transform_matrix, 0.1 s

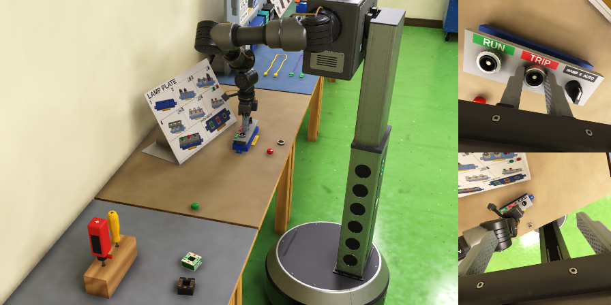R 451 -51 502, 0 0 -100, -14 -99 0, 110. L 374 94 66, 0 1 -100, 24 -97 -1, 28. Base. Camera -379 1968 1166, 35 -78 -52, -92 -40 0
right matrix: 0.989 -0.145 0.001 0.451 -0.145 -0.989 0.003 -0.051 0.000 -0.003 -1.000 0.502; gripper: 0.110
left matrix: 0.971 0.238 -0.001 0.374 0.238 -0.971 0.005 0.094 0.000 -0.005 -1.000 0.066; gripper: 0.028
base: 0.000 0.000 0.000

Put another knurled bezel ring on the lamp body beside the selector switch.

right matrix: 0.989 -0.145 0.000 0.452 -0.145 -0.989 0.003 -0.050 0.000 -0.003 -1.000 0.502
left matrix: 0.977 0.212 0.000 0.375 0.212 -0.977 0.005 0.094 0.001 -0.005 -1.000 0.064; gripper: 0.001
